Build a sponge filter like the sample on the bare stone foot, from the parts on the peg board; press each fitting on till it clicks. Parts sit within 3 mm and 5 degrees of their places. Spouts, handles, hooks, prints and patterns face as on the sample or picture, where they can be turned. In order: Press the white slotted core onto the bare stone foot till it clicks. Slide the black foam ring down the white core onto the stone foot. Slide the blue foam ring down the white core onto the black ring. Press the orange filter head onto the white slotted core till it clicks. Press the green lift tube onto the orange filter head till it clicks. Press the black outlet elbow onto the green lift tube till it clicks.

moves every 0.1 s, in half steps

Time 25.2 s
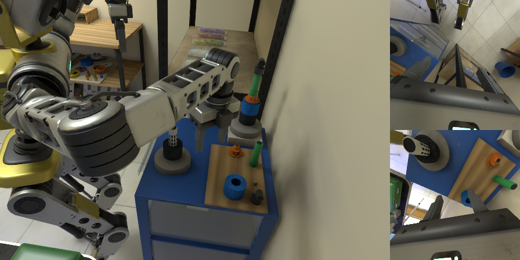C539 R520613366500600500584500555059e474561310 L443581453500600500466500594110e403535512

R579556452
R574558455e519516516
R556560468e516514515
R536556481
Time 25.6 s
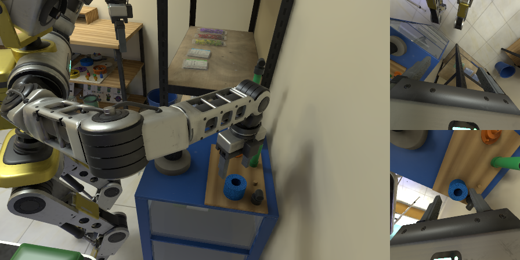C539 R535626356500600500584500555067e478565313 L443581453500600500466500594110e403535512

R518534491
hold
R500500500
R498500501
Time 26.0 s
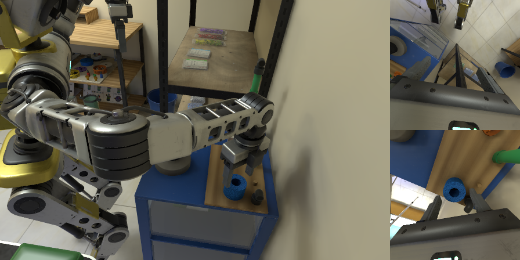C539 R538630355500600500584500555067e479567314 L443581453500600500466500594110e403535512

hold
hold
R500522500
R497544500
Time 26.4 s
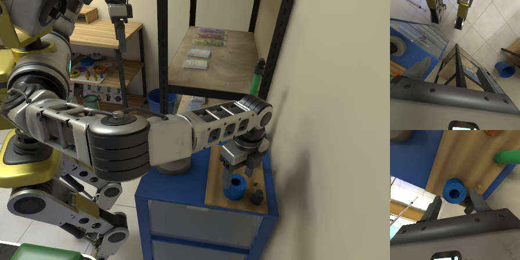C539 R537633355500600500584500555067e479568314 L443581453500600500466500594110e403535512

R497554500
R497546500
R500530500
R500514500
